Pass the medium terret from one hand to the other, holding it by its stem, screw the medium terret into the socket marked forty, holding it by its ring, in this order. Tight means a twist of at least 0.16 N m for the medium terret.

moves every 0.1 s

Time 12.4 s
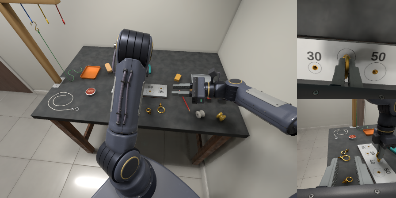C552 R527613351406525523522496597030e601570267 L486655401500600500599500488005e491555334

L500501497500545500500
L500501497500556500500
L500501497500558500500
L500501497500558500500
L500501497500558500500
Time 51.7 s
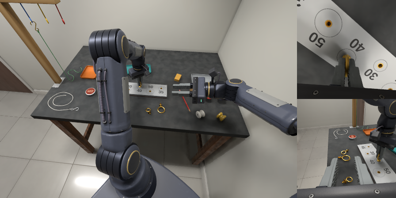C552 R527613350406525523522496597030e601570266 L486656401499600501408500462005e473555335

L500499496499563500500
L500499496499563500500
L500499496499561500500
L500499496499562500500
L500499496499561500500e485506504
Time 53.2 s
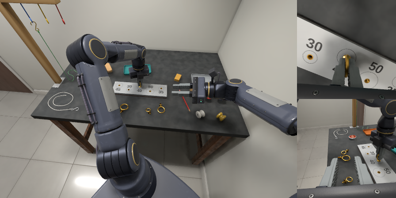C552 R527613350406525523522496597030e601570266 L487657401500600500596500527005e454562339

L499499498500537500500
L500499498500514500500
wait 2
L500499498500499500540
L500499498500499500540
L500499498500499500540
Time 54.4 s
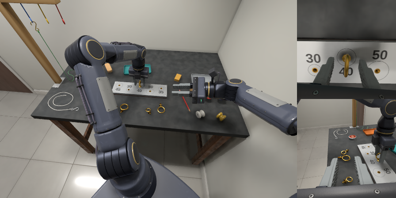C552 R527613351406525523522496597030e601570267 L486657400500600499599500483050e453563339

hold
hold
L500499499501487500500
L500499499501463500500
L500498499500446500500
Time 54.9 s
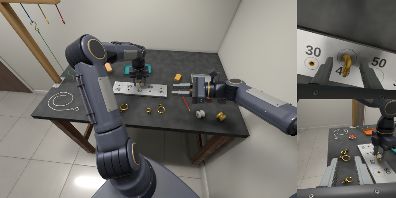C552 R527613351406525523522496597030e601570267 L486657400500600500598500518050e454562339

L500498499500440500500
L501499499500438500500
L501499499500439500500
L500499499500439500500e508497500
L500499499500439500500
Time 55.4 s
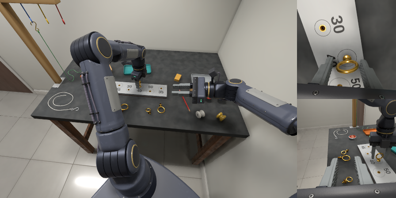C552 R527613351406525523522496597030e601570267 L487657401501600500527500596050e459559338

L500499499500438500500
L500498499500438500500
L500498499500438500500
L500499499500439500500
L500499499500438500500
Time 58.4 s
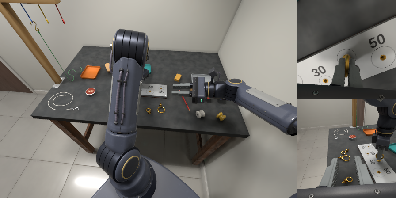C552 R527613351406525523522496597030e601570267 L486657401500600500574500432005e488555335

L500499498500561500500
L501499498500561500500
L501499498500562500500
L501499498500562500500
L501499497499563500500
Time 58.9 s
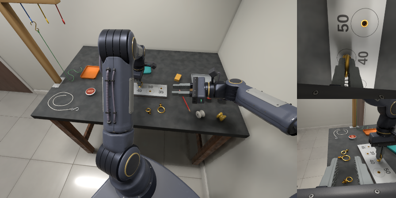C552 R527613350406525523522496597030e601570266 L486657401500600501471500404005e480554335

L501499497500562500500
L501499497500561500500
L501499497500562500500
L501499496500561500500
L501499496500563500500
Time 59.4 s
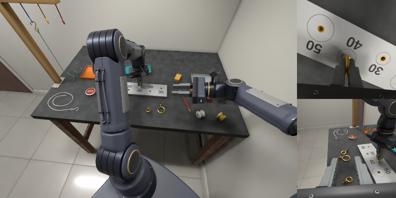C552 R527613350406525523522496597030e601570266 L486657401500600501401500483005e472555336

L500499496500562500500e484504503
L500499496500563500500
L500499496500562500500
L500499496500562500500
L499499496500562500500
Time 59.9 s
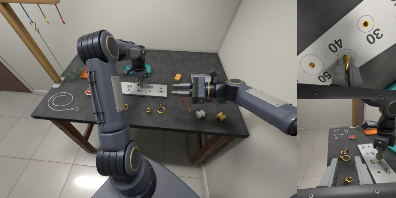C552 R527613350406525523522496597030e601570266 L487657401500600501442500582005e465557337

L499499496500562500500
L499499496500562500500
L499499497500562500500
L499499497500563500500
L498499497500561500500
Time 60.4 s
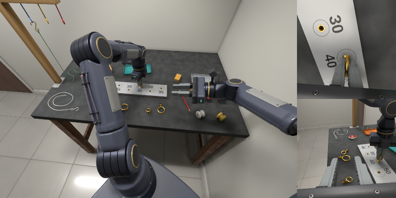C552 R527613350406525523522496597030e601570266 L487657401501600500549500587005e459559338

L498499497500561500500
L498499498500562500500
L499499498500562500500
L499499498500561500500
L499499498500548500500
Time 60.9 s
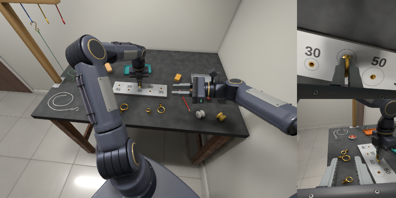C552 R527613351406525523522496597030e601570266 L487657401500600500600500496005e454562339

L499499498500525500500
hold
hold
L500499498500500500540
L500499498500500500540
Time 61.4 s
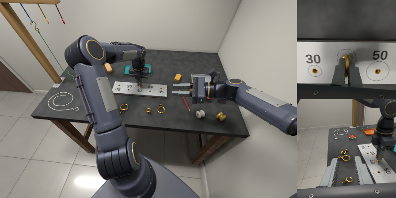C552 R527613351406525523522496597030e601570266 L486657400500600500598500483006e453563339

L500499498500499500540
L500499499500499500538
hold
hold
L500499499500496500500
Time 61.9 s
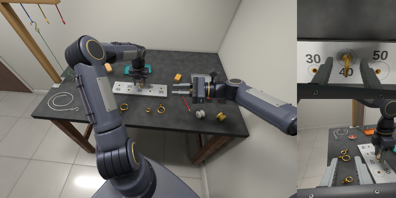C552 R527613351406525523522496597030e601570267 L486657400500600499599500484050e453563339

L500499499500475500500e501500501
L501499499500453500500
L501499499500442500500
L501498499500439501500
L500498499500439501500
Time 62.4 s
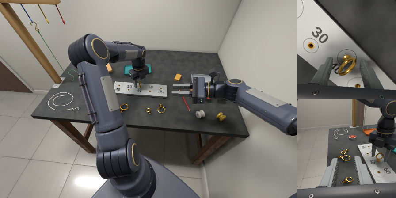C552 R527613351406525523522496597030e601570267 L487657401500600499575500566050e456561339

L500498499501437500500
L500499498501437500500
L500499498500439500500
L500499499500438500500
L500499500500438500500
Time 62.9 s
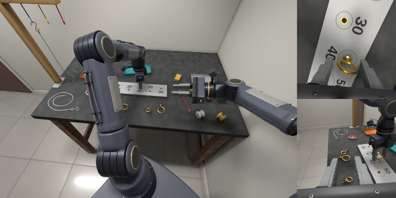C552 R527613351406525523522496597030e601570267 L486657401500600500472500596050e462558337

L500499499500438500500
L500499499500438500500
L500498499500439500500
L500498499500438500500
L500499499500437500500
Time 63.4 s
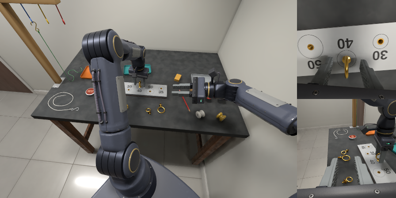C552 R527613351406525523522496597030e601570267 L486657401500600501401500516050e469556336

L500499499500439500500e510500500
L500499499500438500500
L499499498500438500500
L500499498500439500500
L500499498500439500500
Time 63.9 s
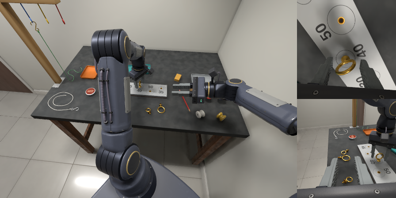C552 R527613351406525523522496597030e601570267 L486657401500600500442500418050e475555336

L500499499500439500500
L500499499500438500500
L500499499500439500500
L500499498500438500500
L501499498500438500500
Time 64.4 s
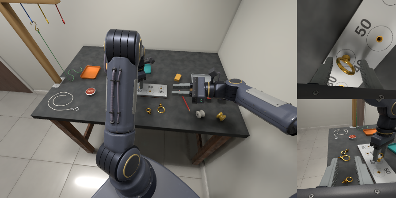C552 R527613351406525523522496597030e601570267 L486657400500600499549499413050e483555335

L501499498500438501475
L500499499500439501500
L500499499500443500460
L500498499501464500460
L500499499500486500469
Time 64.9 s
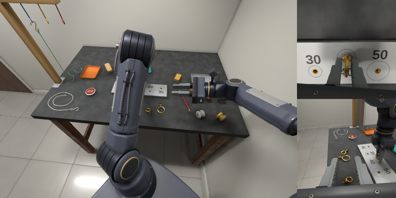C552 R527613351406525523522496597030e601570267 L486657401500600500598500481016e492556335

L500499499
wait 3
L500499499
hold
hold
L500499499500525500500
L500499499500549500500
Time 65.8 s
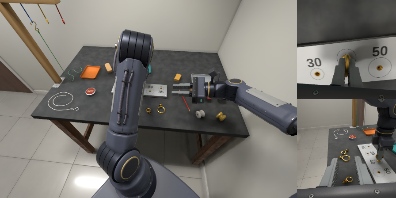C552 R527613351406525523522496597030e601570267 L486657401500600499592500461005e491556335

L500499499500559500500e479497502
L500499499500559500500
L500499498500561500500
L501499498500560500500
L501499498500561500500
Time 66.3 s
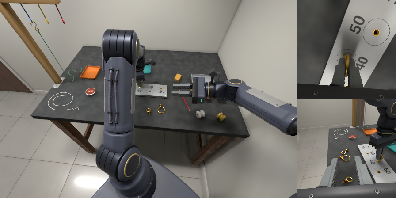C552 R527613351406525523522496597030e601570266 L486657401499600500508500400005e482555335

R500499498 L501499498500561499500
L501499497500560500500
L501499497500560500500
L501499497499560500500
L501499497499561500500
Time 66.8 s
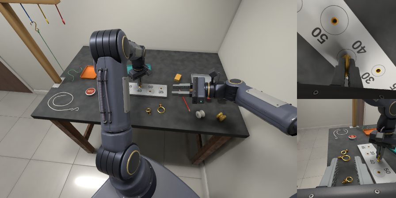C552 R527613350406525523522496597030e601570266 L486657401499600501421500438005e474555336

L501499496499560500500
L501499496499560500500
L500499496499561500500
L500499496499560500500
L500499496499560500500
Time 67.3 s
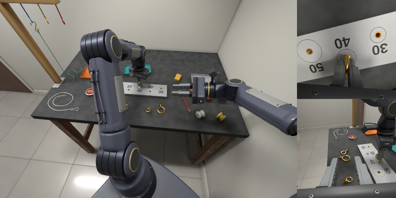C552 R527613350406525523522496597030e601570266 L487657401500600501414500551005e467556337

L500499496499560500500
L499499496499561500500
L499499496500559500500
L499499496500561500500
L499499497500560500500
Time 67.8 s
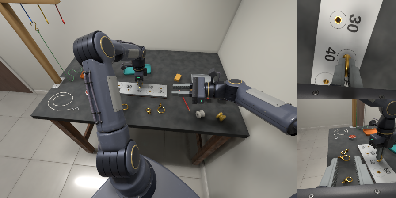C552 R527613350406525523522496597030e601570266 L487657401501600500507500600005e461558337

L498499497500560500500
L498499497500559500500e487508503
L498499497500560500500
L498499498500559500500
L499499498500553500500
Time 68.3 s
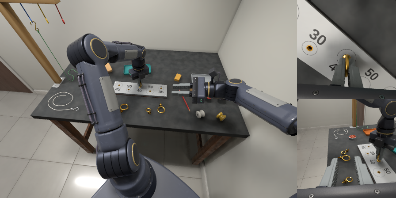C552 R527613350406525523522496597030e601570266 L487657400501600500591500542005e455561338

L499499498500547500500
L499499498500539500500
L499499498500532500500
L499499498500527500500
L499499498500522500500
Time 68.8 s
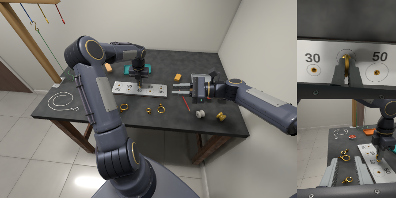C552 R527613351406525523522496597030e601570266 L486657400500600500599499487006e452563339

L500499498500514501500
hold
hold
L499499498500502500532
hold
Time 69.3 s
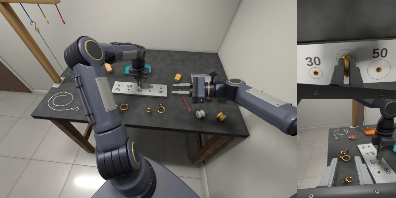C552 R527613350406525523522496597030e601570266 L487657400500600500597499476008e452564339

hold
hold
hold
hold
hold
L501499499
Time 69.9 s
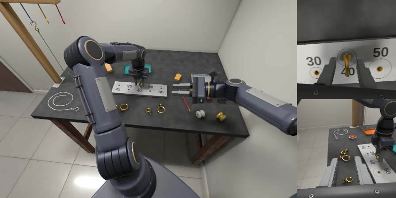C552 R527613351406525523522496597030e601570266 L486657400500600499597500475040e452564339

hold
hold
L500497499500499500500
L500486499500494500500
L500471499500489500500
L500456499501483500500
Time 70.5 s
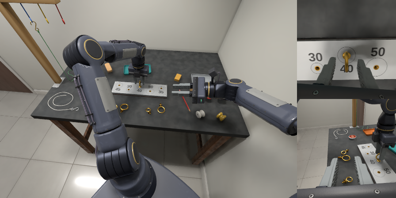C552 R527613351406525523522496597030e601570266 L486654400500600499598500480040e452561337

L500447498500479500500
L500453498500482500500
L500467499500488500500
L500484499500493500500
hold
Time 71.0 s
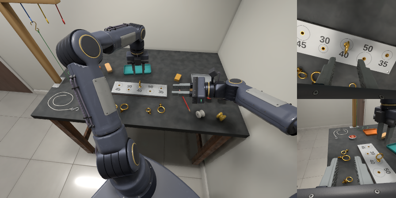C552 R527613351406525523522496597030e601570267 L486633401500600500600500508040e454555331

hold
hold
hold
hold
hold
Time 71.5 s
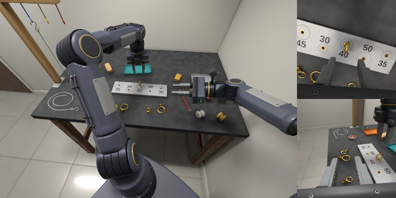C552 R527613351406525523522496597030e601570267 L486632400500600500600500510040e454555331

hold
hold
hold
hold
hold
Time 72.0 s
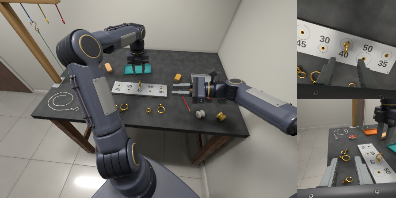C552 R527613351406525523522496597030e601570267 L486632400500600500600500509040e454555331

done
